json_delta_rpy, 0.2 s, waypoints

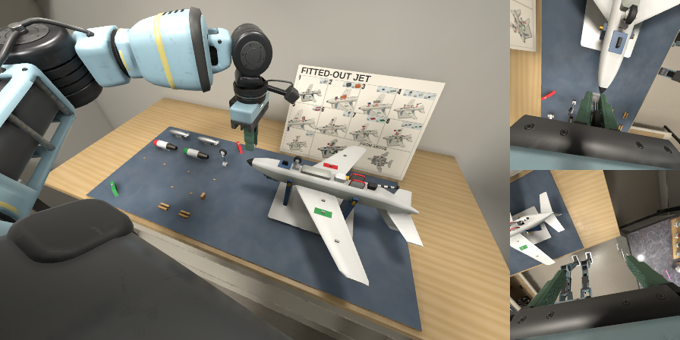R 421 -303 364, 0 0 -100, 0 -100 0, 110. L 530 234 182, -1 0 -100, -99 -13 1, 13. Base. Head 29 46. Camera 191 39 492, 61 33 -72, 48 -88 0

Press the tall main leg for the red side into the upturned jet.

{"right": {"position": {"x": -0.2, "y": -0.3, "z": -0.3}}, "left": {"position": {"x": 16.4, "y": -57.1, "z": 20.0}, "rotation": {"roll": -0.1, "pitch": -0.1, "yaw": 0.0}, "grip": 0.00}, "base": {"forward": 0.0, "left": 0.1, "turn_left": 0.0}, "head": {"pan": -0.1, "tilt": -0.1}}
